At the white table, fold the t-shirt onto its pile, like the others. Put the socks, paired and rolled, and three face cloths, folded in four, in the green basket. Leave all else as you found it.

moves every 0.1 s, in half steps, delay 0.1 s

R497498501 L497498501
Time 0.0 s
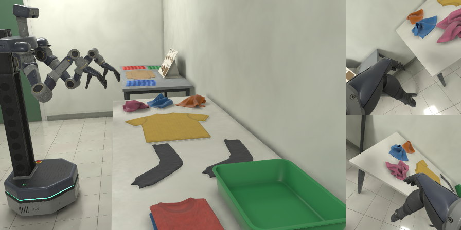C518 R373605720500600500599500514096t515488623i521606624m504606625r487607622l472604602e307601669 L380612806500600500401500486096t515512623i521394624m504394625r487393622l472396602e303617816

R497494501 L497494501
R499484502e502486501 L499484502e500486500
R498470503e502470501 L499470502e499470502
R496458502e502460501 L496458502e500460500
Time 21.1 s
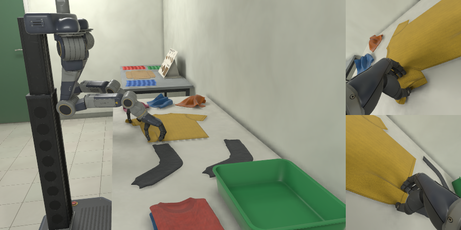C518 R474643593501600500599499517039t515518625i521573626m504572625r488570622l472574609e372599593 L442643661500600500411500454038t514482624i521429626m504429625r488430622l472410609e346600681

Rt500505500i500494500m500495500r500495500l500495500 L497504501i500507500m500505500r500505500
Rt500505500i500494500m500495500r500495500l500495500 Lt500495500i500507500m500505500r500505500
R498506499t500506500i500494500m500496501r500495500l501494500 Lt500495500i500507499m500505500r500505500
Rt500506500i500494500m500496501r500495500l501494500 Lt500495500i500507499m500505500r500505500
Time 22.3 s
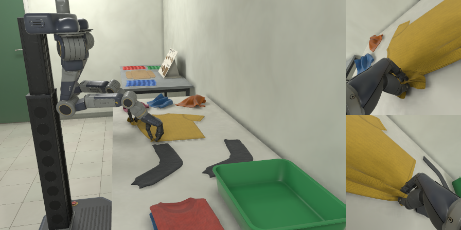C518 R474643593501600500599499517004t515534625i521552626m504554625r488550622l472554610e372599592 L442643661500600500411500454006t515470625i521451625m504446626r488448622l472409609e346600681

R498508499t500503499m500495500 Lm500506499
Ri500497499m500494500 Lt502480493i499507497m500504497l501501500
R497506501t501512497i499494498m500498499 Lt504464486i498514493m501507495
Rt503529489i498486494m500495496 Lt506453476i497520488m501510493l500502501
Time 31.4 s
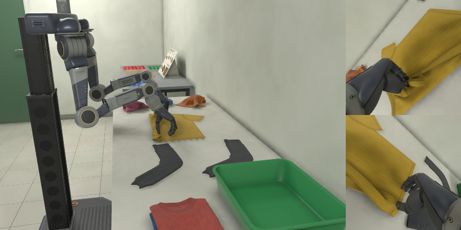C518 R486636596487599498598513516037t515521624i521573625m504573625r487572622l472573609e405600549 L479634667483599501402483504000t514461624i522450626m502453624r488453622l472416610e388603673

R478488505502502485500i500496500m500496500
R482488505501500487500t499504500e450510537
R483490504500500488500t500509498i500496499e469500500
R482492503501502487500t500501500i500499500e484490454
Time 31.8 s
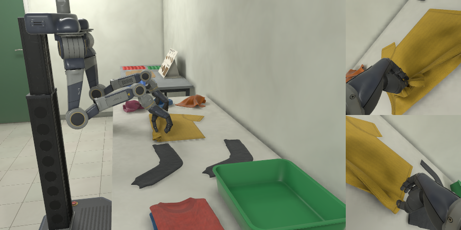C518 R482633597498600499599502516028t515525624i521569625m504569625r488569622l472570609e392604558 L478634667483599501402483504000t514461624i522450626m502453624r488453622l472416610e388603673

R472496503502502485500t501507499i500497500m500498500
R463500505504500483500t500499500i500502500m500500501
R461506509503500481500t500497501i500501501e500464410
R463512510503502481500e505464425
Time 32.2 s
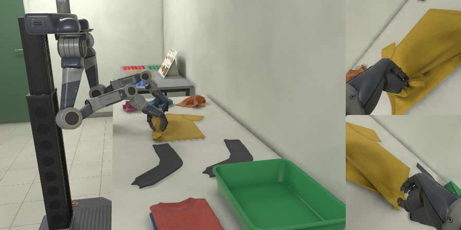C518 R477633598511599501598489514023t516530623i521567625m504568625r488569622l472570609e389600543 L478634667483599501402483504000t514461624i522450626m502453624r488453622l472416610e388603673

R470518510505502482500e505468444
R479524508504502483500m500499500e504476460
R485526505504502483500e503484476
R491522504502500485500e500490486
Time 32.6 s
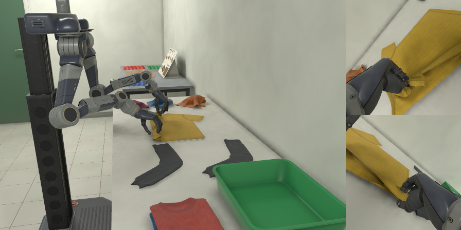C518 R472637599525597503596474512027t515526625i521568626m504568626r488569622l472570609e390593529 L478634667483599501402483504000t514461624i522450626m502453624r488453622l472416610e388603673

R494520501501500487500e501494491
R497516501502500489500e503496495
Re504500498
hold
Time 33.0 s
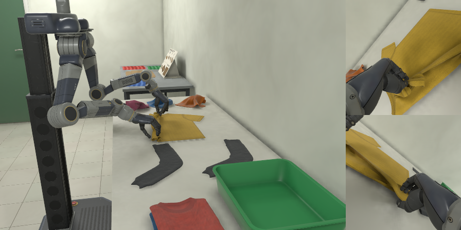C518 R472641600534594504593466512027t515526625i521568626m504567626r488569622l472570609e390591527 L478634667483599501402483504000t514461624i522450626m502453624r488453622l472416610e388603673

hold
hold
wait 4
R503500502t500503500i500496500m500497500r500497500l500497500
R508502503t500506500i500493500m500494500r500495500l500495500e515500502
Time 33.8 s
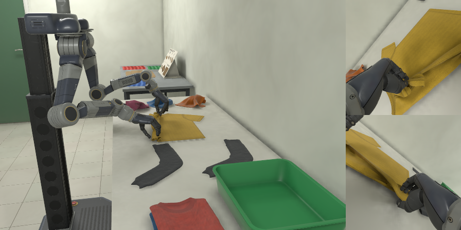C518 R472641600534594504593466512027t515526625i521568626m504567626r488569622l472570609e390591526 L478634667483599501402483504000t514461624i522450626m502453624r488453622l472416610e388603673

R511502502i500493500r500494500l500495500e522498500
R511502502t500505500i500493500m500494500r500494500l500495500e520498498
R507502500t500505500i500493500m500494500r500494500l500495500e517498499
Rt500505500i500493500m500494500r500494500l500495500e514498497
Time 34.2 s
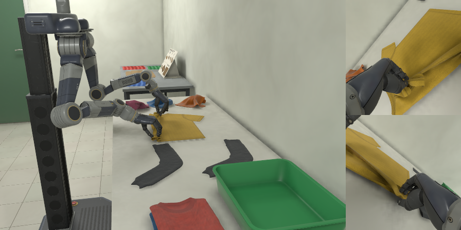C518 R474642600534594504593466512014t515531625i521560626m504561626r488562622l472564609e393591526 L478634667483599501402483504000t514461624i522450626m502453624r488453622l472416610e388603673

R500500500t500505499i500492499m500494499r500494500l500495500
Rt500505500i500492499m500494500r500494500l500495500
Rt500505500i500493499m500494500r500494500l500495500
Rt500505500m500494500r500494500l501495500
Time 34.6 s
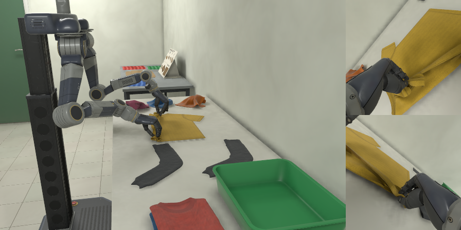C518 R475642600534594504593466512002t515536625i521553626m504554626r487555622l472558609e395590526 L478634667483599501402483504000t514461624i522450626m502453624r488453622l472416610e388604673

Rt500508499i500495498m500494499r500494499l501495500
Rt501513496i499493498m500496498l500494500
Rt503530487i498484493m501492495
Rt506544476i497477488m501487492r500499500
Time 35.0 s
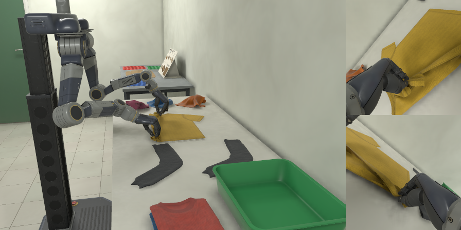C518 R475642600534594504593466512000t515536626i521550625m504550627r487548621l472551609e395590526 L478634667483599501402483504000t514461624i522450626m502453624r488453622l472416610e388604673

Rt507547473i497474486m501486492
Rt506546473
hold
hold
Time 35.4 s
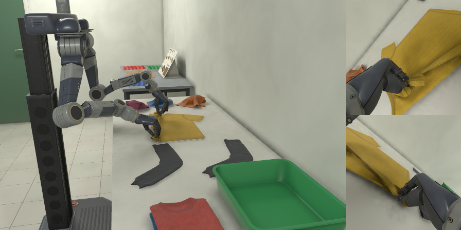C518 R475642600534594504593466512000t515538625i521551626m505551626r487547621l472549609e395590526 L478634667483599501402483504000t514461624i522450626m502453624r488453622l472416610e388604673

R496492500500500504500e512494496
R494482498499500509500e521490490
R492476497498500511500e520490491
R491472499497500512500e515494495
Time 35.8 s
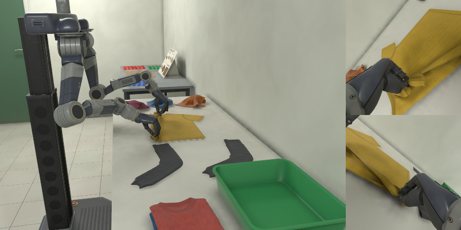C518 R474640600531595504594469512000t515538625i521551626m505551626r487547621l472549609e397589525 L478634667483599501402483504000t514461624i522450626m502453624r488453622l472416610e388603673

R496468500496500517500e514498500
R500464500498498518500
R509464501498498518500
R519470500495500518500
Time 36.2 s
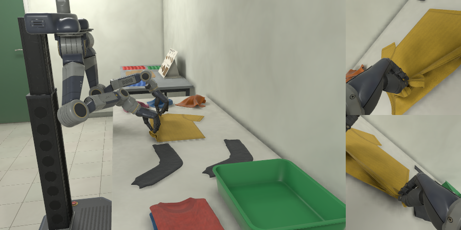C518 R473633600519598503597481513000t515538625i521551626m505551626r487547621l472549609e401588524 L478634667483599501402483504000t514461624i522450626m502453624r488453622l472416610e388603673

R528480504495498518500
R535492505497498519500
R537504505497500519500
R535512505498500518500
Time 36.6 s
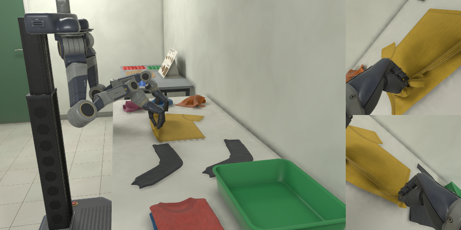C518 R478629600506600500599494515000t515539625i521551626m505551626r487547621l472549609e409590529 L478634667483599501402483504000t514461624i522450626m502453624r488453622l472416610e388603673

R530518505498500518500
R525522502496500517500
R519524503498498515500
R515524502499498513500
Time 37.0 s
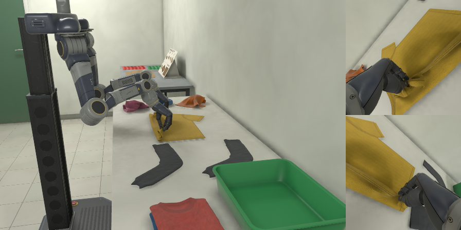C518 R485633601491600498598509515000t514539625i521551626m505551626r487547621l472549609e419590534 L478634667483599501402483504000t514461624i522450626m502453624r488453622l472416610e388603673

R511520502498500511500
R509518501499500509500
R504510500
hold
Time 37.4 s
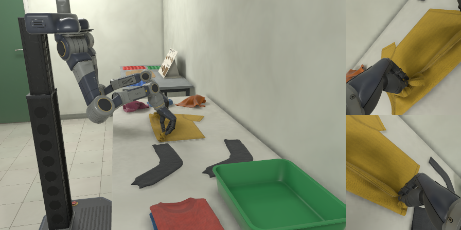C518 R488638601480598497597520516000t514539625i521551626m505551626r487547621l472549609e424588536 L478634667483599501402483504000t514461624i522450626m502453624r488453622l472416610e388603673

hold
hold
L504506500499500509500
L509514501501502517500
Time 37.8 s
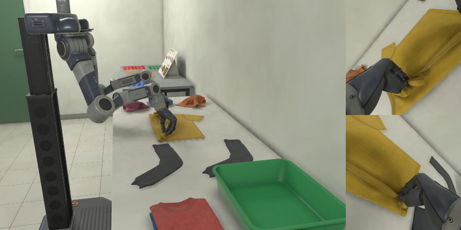C518 R488639601480598497597520516000t514539625i521551626m505551626r487547621l472549609e424588536 L478634667483599501402483504000t514461624i522450626m502453624r488453622l472416610e388603673

L511516502501502517500
L509516501501500517500
hold
L500500500501500503500
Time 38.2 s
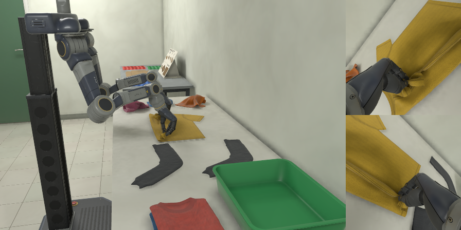C518 R488639601480598497597520516000t514539625i521551626m505551626r487547621l472549609e424588536 L480638667470595501405470505000t514461624i522450626m502453624r488453622l472416610e396601673

hold
hold
Lt507461478m503509495l500501500
Lt505472486i497515492m502503497r499495500l500503500
Lt502495497i499497499m501489501r499488501l500506500
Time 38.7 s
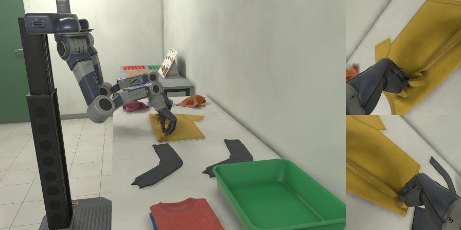C518 R488639601480598497597520516000t514539625i521551626m505551626r487547621l472549609e424588536 L481638667469595502405469504000t514461624i522450626m502453624r488453622l472417610e397601673

Lt501513501i499484500m501481502r499481500l500510500
Lt501518502i498483500m501485501r498481501
Lt501518502i498484499m501487500r500489500l500506499
Lt500507501i499494500m501494500r501496499
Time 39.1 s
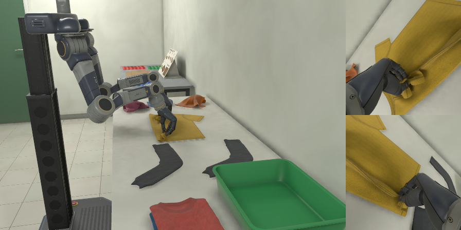C518 R488639601480598497597520516000t514539625i521551626m505551626r487547621l472549609e424588536 L481638667469595502405469505017t515469624i522437626m503437625r486435622l472426610e397601673

Lt500501500
hold
L502500501i500501500
L506502502
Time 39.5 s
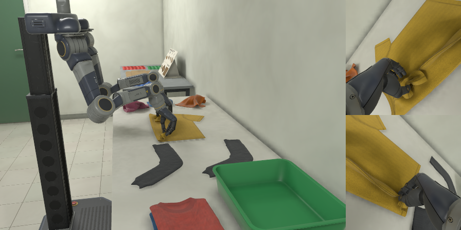C518 R488639601480598497597520516000t514539625i521551626m505551626r487547621l472549609e424588536 L481638667469595502405469505030t515476625i521431626m504431625r487431621l472429609e397601673

L508504503
L506504502
L506502502
L506502502
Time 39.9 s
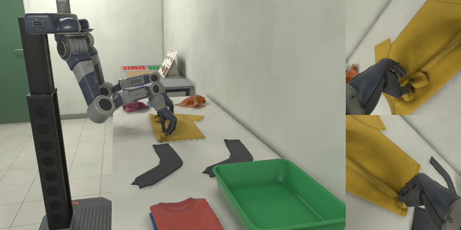C518 R488639601480598497597520516000t514539625i521551626m505551626r487547621l472549609e424588536 L483639667469595502405469505030t515476625i521431626m504431625r487431621l472429609e399600673

L506502502
L509502501
L518500505
L527500506
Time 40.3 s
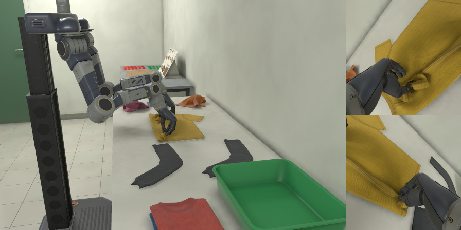C518 R488639601480598497597520516000t514539625i521551626m505551626r487547621l472549609e424588536 L485640668468595502405468505030t515476625i521431626m504431625r487431621l472429609e400600673

L532498506
L530498505
L530498505
L531498503
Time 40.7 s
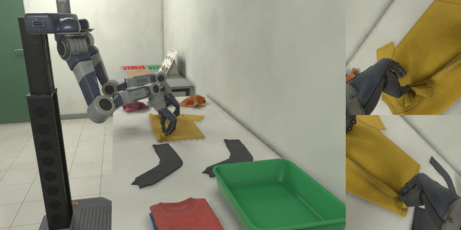C518 R488639601480598497597520516000t514539625i521550626m505551626r487547621l472549609e424588536 L492640669468595502405468505030t515476625i521431626m504431625r487431621l472429609e407597673

L531498503
L529498507
L517498504
hold
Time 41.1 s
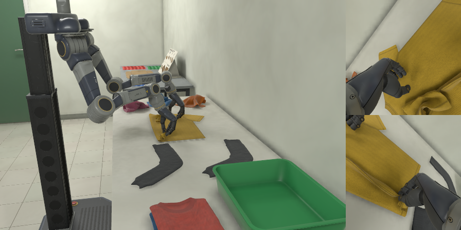C518 R488639601480598497597520516000t514539625i521551626m505551626r487547621l472549609e424588536 L499640670468595502405468505030t515476625i521431626m504431625r487431621l472429609e413593673

hold
L497498501
hold
R500502500499500494500t505536481i497480490m500491494r500503501l500503500
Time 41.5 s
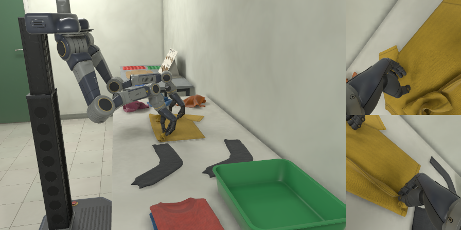C518 R488639601480598497597520516000t514539625i521550626m505551626r487547621l472549609e424588536 L499640670469595502405469505030t515476625i521431626m504431625r487431621l472429609e414593673

R503506499501500487500t502514493i499499498m499503497r500511501l499509501
R502508501504500483500t501493499i499512500m500511499r500515500l499516501
R500506500502500482500t501488500i499517501m500514500l500516500
R500502500502500482500t502485501i499515499m501513501r500509499l501510499
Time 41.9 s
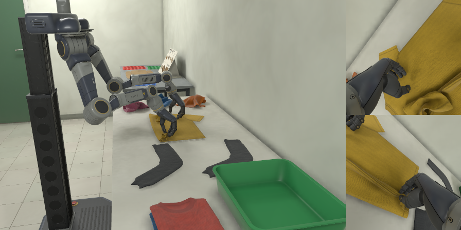C518 R489640601490599498598511516004t515538623i521557625m504558625r487559622l471561610e420590536 L499640670469595502405469505030t515476625i521431626m504431625r487431621l472429609e414593673

R501500503502500482500t500492500i500506499m500506500r500506500l501505499e477508495
R503498502502500485500t500498500m500501500
R508498503502500489500i500498500
R515500502500500493500
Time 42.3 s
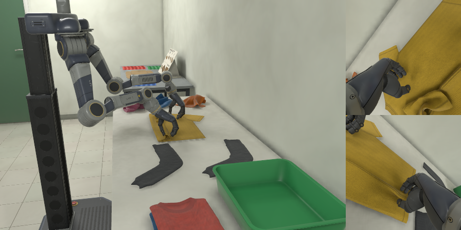C518 R491640602502600499599499516024t515527624i521567625m504567625r487566622l472568609e415592535 L499640670469595502405469505030t515476625i521431626m504431625r487431621l472429609e414593673

R519500503
R524498503
R526498504
R524500503
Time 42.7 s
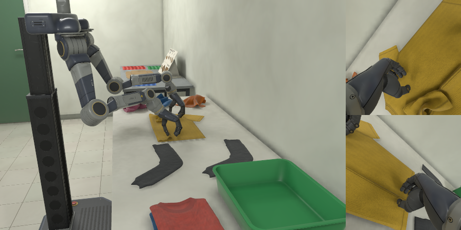C518 R495640602504600499599496516023t515528624i521566625m504566625r487566622l472569609e417592536 L499640670469595502405469505030t515476625i521431626m504431625r487431621l472429609e414593673

R524498503
R524490503
R524480503
R526464504
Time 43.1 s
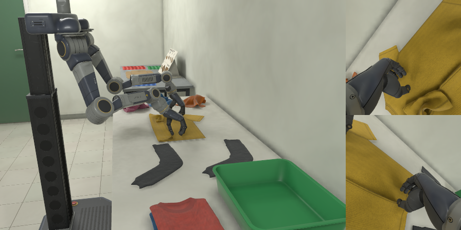C518 R502639603504600499599497516023t515528624i521566625m504566625r487566622l472569609e423590538 L499640670469595502405469505030t515476625i521431626m504431625r487431621l472429609e414593673

R524452503e537476498
R514462504e527480496
hold
hold
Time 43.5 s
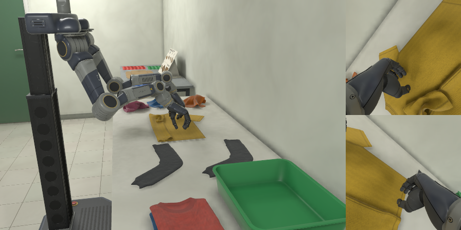C518 R506632604504600499599496516023t515528624i521566625m504566625r487566622l472569609e429586537 L499640670469595502405469505030t515476625i521431626m504431625r487431621l472429609e414593673

hold
L496488500500498496500t500503500i500497500m500497500r500497500l500496500
L494474498500498493500
L489468498501496491500r500497500
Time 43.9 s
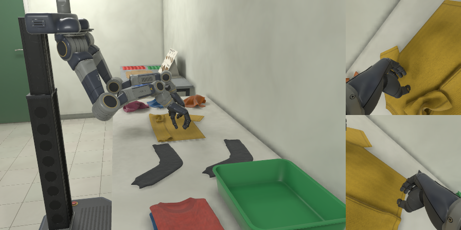C518 R506632604504600499599496516023t515528624i521566625m504566625r487566622l472569609e429586538 L499638669471596502404471504033t515477625i521429626m504429625r487429621l472427609e413593673

R498498499 L485464498499496490500
L478462493500496488500
L472462492500494488500
L463464491500494488500
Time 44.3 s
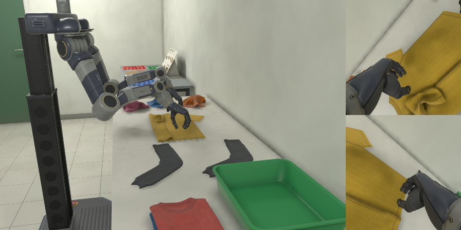C518 R506632604504600499599496516023t515528624i521566625m504566625r487566622l472569609e429586537 L496630668479598501402479500035t515478625i521428626m504428625r487427621l472425609e408596673

L457470489500494486500
L452480486500494486500
L449490487501494487500
L449504487501494487500
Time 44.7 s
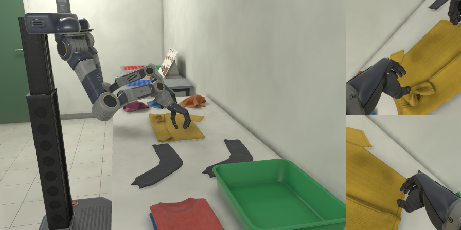C518 R506632604504600499599496516023t515528624i521566625m504566625r487566622l472569609e429586537 L488625666488599500401488496035t515479624i521428626m504428625r487427621l472425609e397601672

L454518487501494487500
L461528490499496487500
L469534492499496487500
L479538496500494488500
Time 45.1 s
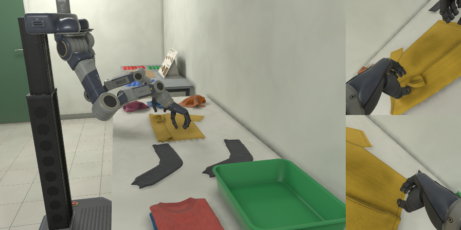C518 R506632604504600499599496516023t515528624i521566625m504566625r487566622l472569609e429586537 L478629663500600500400500492036t515479624i521428626m504428625r487427621l472425609e381604673

L488538497502494489500
L494534498501496491500
L497526501500498493500
L497514501
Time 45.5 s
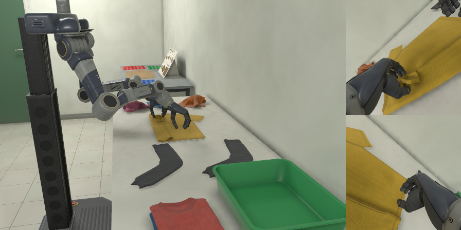C518 R506632604504600499599496516023t515528624i521566625m504566625r487566622l472569609e429586538 L476637663508600501401508488036t515479625i521428626m504428625r487427621l472425609e372605674

hold
hold
hold
L502498501t500494500i500506500m500505500r500505500l500506500
L504498500
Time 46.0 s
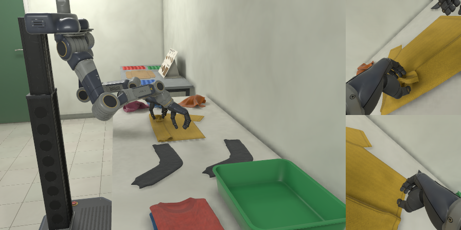C518 R506632604504600499599496516023t515528624i521566625m504566625r487566622l472569609e429586538 L476638663508600501401509488035t515478625i521428626m504428625r487427621l472425609e370605674

L506500502t500494500i500506500m500505500r500505500l501506500
L506500502t500495500i500506500m500505500r500505500l501505500
L504498500t500496500i500506500m500505500r500505500l500505500
L503498502t499496500i500506500m500505500r500505500l500504500
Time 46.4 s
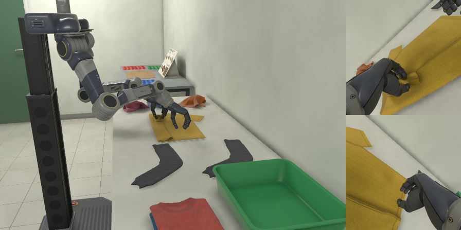C518 R506632604504600499599496516023t515528624i521566625m504566625r487566622l472569609e429586538 L478638663508600501401508488020t516471625i521437626m504435625r487435621l473434609e372605674

L503498502t499495500i500506500m500505500r500505500l500504500
L504498500t500495500i500506500m500505500r500505500l500504500
L502500501t500495500i500506500m500505500r500505500l500504500
Lt500495500i500507500m500505500r500505500l500504500
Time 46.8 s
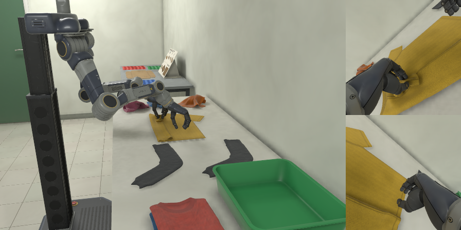C518 R506632604504600499599496516023t515528624i521566625m504566625r487566622l472569609e429586538 L479638663508600501401509488007t515465625i521444626m504441625r487441622l472439609e373605674

Lt500495500i500507499m500505500r500505500l500504500
Lt500495500i500507499m500505500r500505500l500504500
Lt500494500m500505500r500505500l500505500
Lt500492499m500506499r500505500l500505500
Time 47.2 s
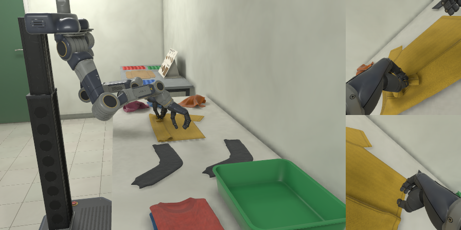C518 R506632604504600499599496516023t515528624i521566625m504566625r487566622l472569609e429586538 L479638663508600501401509488000t515463626i521449626m504447626r487447622l472444609e373605674

Lt500496498i500502499m500506499r500505500l501505500
Lt502479492i499511496m500505497l501505500
Lt505464483i498519491m500508495
Lt507453473i496524487m501510493
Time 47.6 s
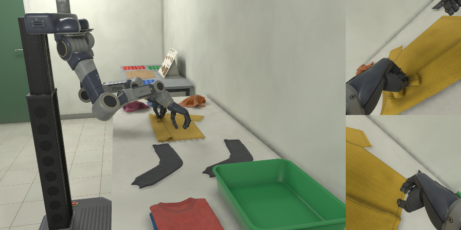C518 R506632604504600499599496516023t515528624i521566625m504566625r487566622l472569609e429586538 L479638663508600501401509488000t514462625i522451625m504451625r487453622l473450609e373605674

L500498500
L504494500500502500500
L509488501501506503500i496525487
L515486502500508507500t508463477
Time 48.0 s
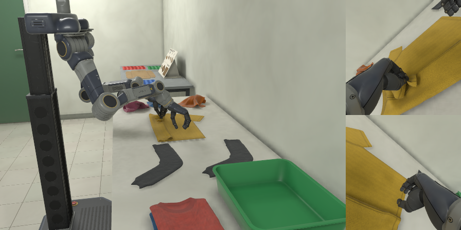C518 R506632604504600499599496516023t515528624i521566625m504566625r487566622l472569609e429586538 L480638663508600501401508489000t513452623i522451625m502449625r487453622l473452609e374605674

L521486504500510507500
L527488506500512507500
L530492505499514509500
L530498505499514509500
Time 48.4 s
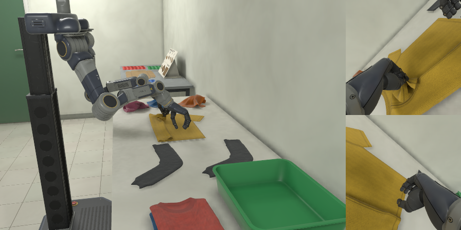C518 R506632604504600499599496516023t515528624i521566625m504566625r487566622l472569609e429586538 L484635663503600501400503496000t512451622i522451625m502448625r487453622l473452609e382604673

L528504504499514509500
L527508503500512507500
L523512505500512507500
L517514504500510507500
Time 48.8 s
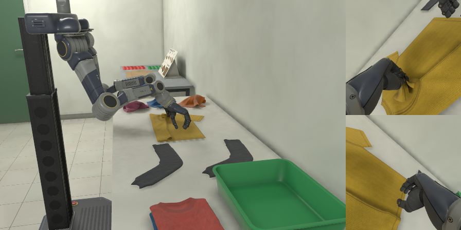C518 R507632604504600499599496516023t515528624i521566625m504566625r487566622l472569609e429586537 L491636664496600500400496506000t512451622i522451625m502448625r487453622l473452609e392602673

L511514502501508506500
L504508500501506503500
hold
hold
